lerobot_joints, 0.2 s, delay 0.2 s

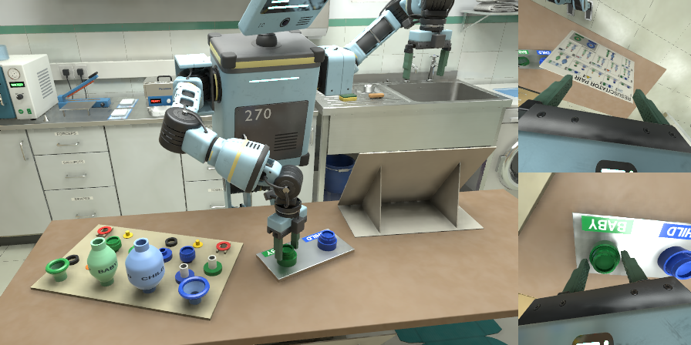R joints 96 20 -109 80 89 -69 32, 503 -101 52, 0 0 -100, -49 87 0, 58. L joints 8 130 23 104 133 -95 25, 339 391 464, 0 0 -100, 0 100 0, 110. Torso joints 504. Base. Camera 1298 -424 700, -86 27 -43, 30 95 -1
{"right_j1.pos": 96.1, "right_j2.pos": 19.7, "right_j3.pos": -108.6, "right_j4.pos": 79.8, "right_j5.pos": 88.9, "right_j6.pos": -69.3, "right_j7.pos": 31.6, "right_grip.pos": 53, "left_j1.pos": 8.3, "left_j2.pos": 129.6, "left_j3.pos": 22.5, "left_j4.pos": 104.3, "left_j5.pos": 132.9, "left_j6.pos": -95.1, "left_j7.pos": 25.4, "left_grip.pos": 100, "t1.pos": 503.7, "forward.pos": 0.0, "left.pos": 0.0, "turn_left.pos": 0.0}

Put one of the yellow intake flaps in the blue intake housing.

{"right_j1.pos": 98.2, "right_j2.pos": 21.8, "right_j3.pos": -107.5, "right_j4.pos": 83.3, "right_j5.pos": 89.5, "right_j6.pos": -71.3, "right_j7.pos": 32.5, "right_grip.pos": 53, "left_j1.pos": 8.3, "left_j2.pos": 129.6, "left_j3.pos": 22.5, "left_j4.pos": 104.3, "left_j5.pos": 133.0, "left_j6.pos": -95.1, "left_j7.pos": 25.4, "left_grip.pos": 100, "t1.pos": 503.8, "forward.pos": -0.1, "left.pos": -0.2, "turn_left.pos": 0.0}
